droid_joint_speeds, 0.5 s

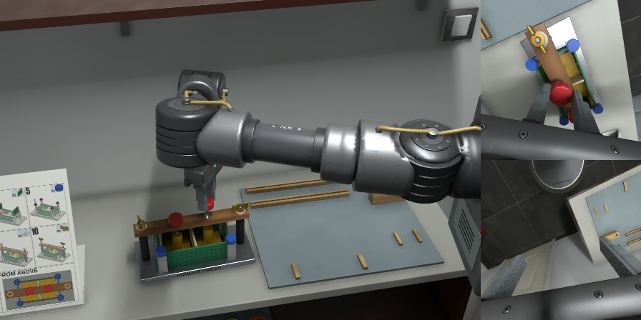R joints 154 6 -125 119 -35 44 -154, 382 -62 450, 0 0 -100, 0 100 0, 110. L joints 101 83 -114 93 -77 0 167, 376 625 161, 0 1 -100, -92 39 0, 31. Torso joints 849. Base. Camera -712 527 1066, 81 2 -59, 1 -100 -1

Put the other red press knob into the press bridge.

[0.00, 0.00, 0.00, 0.00, 0.00, 0.00, 0.00, 0.00, -0.05, -0.01, -0.02, -0.02, 0.06, 0.00, 0.00, 0.81, 0.000, 0.000, 0.000, 0.000]
